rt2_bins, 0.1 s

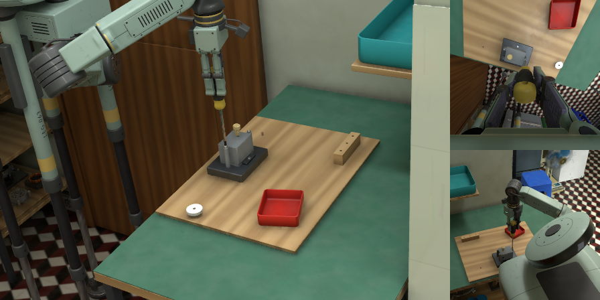R 627 -40 259, 0 -1 -100, 29 -96 1, 31. Base. Camera 1503 -1283 1008, -49 70 -52, 85 52 -11

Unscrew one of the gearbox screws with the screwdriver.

0 128 128 128 128 128 173 255 128 128 128
